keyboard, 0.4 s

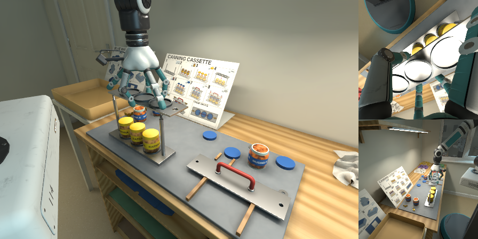R -109 210 518, 1 100 -1, 63 0 77, 83, tips 0 -43 146, 119 -39 123, 29 44 148, -29 44 148, -116 -38 125. Base. Camera 1252, 0 48 88, 100 1 0

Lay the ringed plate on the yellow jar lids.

> a37 f14 w42 x15
